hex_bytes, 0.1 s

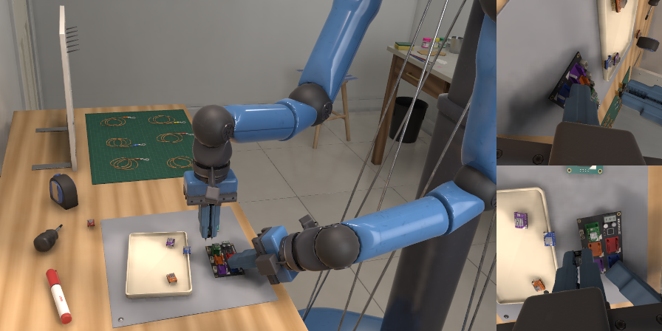R -35 590 843, 0 100 0, 96 0 27, 8. L 26 634 805, -74 52 42, -45 -85 26, 0. Camera 1461, 4 46 89, 100 -8 0

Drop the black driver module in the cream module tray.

8726E08067F27FE7EEFFF80A8097F5800800800FFB
